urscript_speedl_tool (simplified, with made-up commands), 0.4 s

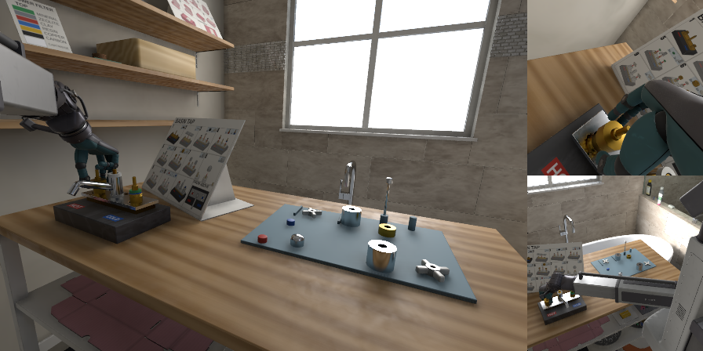R -444 178 670, 1 100 -1, 16 1 99, 44, tips 15 18 122, 24 76 123, 6 77 123, -8 29 74, -18 31 66. Base. Camera 273, 1 22 98, 100 -3 0

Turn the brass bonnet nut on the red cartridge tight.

speedl(in_tool([0.000, -0.001, 0.001, 0.02, -0.02, -1.97]), a=5)
rq_move(162)
set_thumb([0.000, 0.009, 0.000])
set_index([0.000, -0.013, 0.000])
set_middle([0.000, -0.012, 0.000])
set_ring([-0.001, 0.004, 0.008])
set_little([0.000, 0.001, 0.006])
set_base([0.000, 0.000, 0.000])
